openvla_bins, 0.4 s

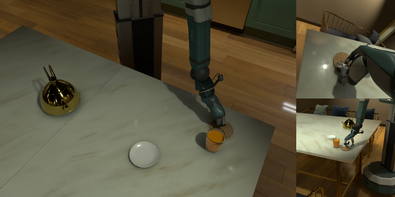R 305 101 1104, 24 66 71, 27 66 -71, 13, tips 17 24 107, 18 62 108, 6 44 71. Camera 909, -1 -67 -75

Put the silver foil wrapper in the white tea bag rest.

105 112 112 128 133 134 31 128 128 128 128 128 128 128 128 128
